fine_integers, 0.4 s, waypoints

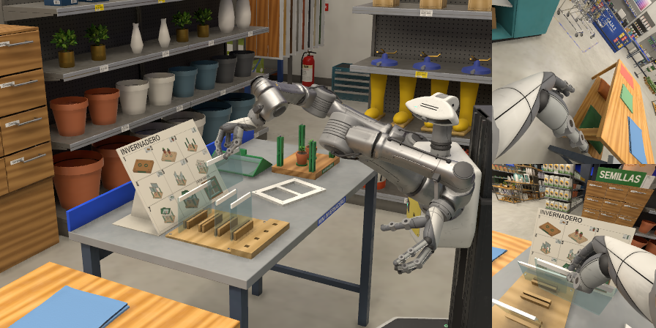R 751 26 214, 27 38 -88, 89 -45 8, 0, tips 18 45 131, 24 61 134, 6 59 133, -11 47 60. L 283 546 157, 93 3 -36, 19 -88 43, 104, tips 9 10 133, 25 -112 135, 6 -113 135, -11 -113 131. Base. Camera 545 2024 865, 6 -94 -32, -100 -7 -1
75102,2585,21424,-24390,-15415,-6635,0,1784,4482,13146,2367,6081,13365,593,5863,13290,-1106,4659,6038,28277,54579,15658,23230,5971,16092,10370,877,990,13310,2492,-11246,13485,648,-11254,13532,-1139,-11319,13131,0,0,0

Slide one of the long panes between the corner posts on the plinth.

71319,-6846,23828,-24326,-15514,-6643,0,2385,9085,9744,2074,3585,11970,508,3549,11773,-1105,4656,6043,28265,54572,15662,23240,5976,16104,10370,878,987,13311,2493,-11249,13484,648,-11251,13532,-1139,-11318,13131,-13,17,3
